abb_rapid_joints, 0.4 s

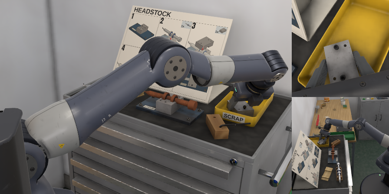R joints 71 72 23 36 77 -80, 412 -622 29, 59 4 -81, 7 -100 0, 57. Torso joints 531. Base. Camera -567 -170 526, 90 -13 -42, -14 -99 2
MoveAbsJ [70.7,71.6,23.5,35.8,76.8,-80.3], vmax, fine, tool0;
g_MoveTo 57.0;
Set_torso [531.0];
Set_base [0.0,0.0,0.0];

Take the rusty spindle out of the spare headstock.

MoveAbsJ [70.7,71.7,23.9,35.8,76.4,-80.6], vmax, fine, tool0;
g_MoveTo 72.6;
